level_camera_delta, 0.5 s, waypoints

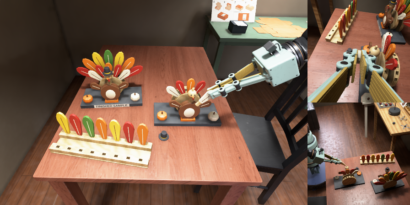R 229 402 531, -81 59 1, 2 1 100, 6. Base. Camera 616, 1 65 76, 100 -2 0

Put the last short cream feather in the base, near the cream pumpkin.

R557524589502497516494 B500500500
